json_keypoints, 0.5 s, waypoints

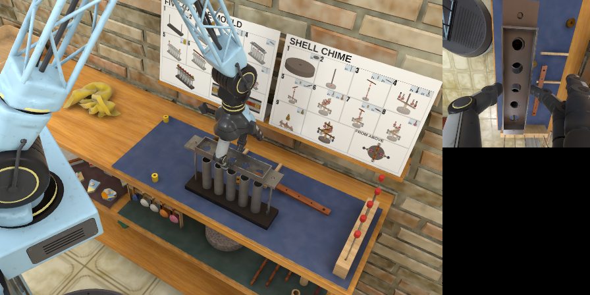R 603 -21 213, 2 1 -100, 92 39 2, 50, tips 0 -38 176, 30 105 172, 0 35 178, -30 108 170. Camera 79 -702 1078, 42 58 -70, 82 -57 1
{"arm": {"points": [599.8, -21.6, 332.8, 570.7, -34.6, 212.0, 634.6, -7.2, 213.7], "thumb": [0.0, -37.8, 175.6], "index": [30.3, 105.0, 172.1], "middle": [0.0, 35.1, 177.6], "ring": [-30.3, 108.2, 170.2]}}

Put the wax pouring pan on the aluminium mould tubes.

{"arm": {"points": [599.5, -21.0, 321.3, 577.3, -31.2, 200.6, 627.7, -9.6, 202.0], "thumb": [0.0, -17.3, 170.0], "index": [30.3, 104.9, 172.2], "middle": [0.0, 5.1, 167.9], "ring": [-30.3, 108.7, 170.1]}}
